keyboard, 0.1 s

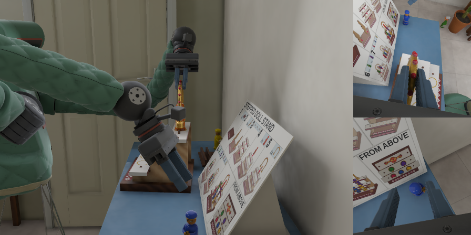R 13 302 708, 54 83 -13, -24 0 -97, 44. L 12 144 1116, -7 70 -71, -100 -1 9, 12. Camera 468, 0 22 98, 100 1 0

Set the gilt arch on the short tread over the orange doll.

L> f3 x12
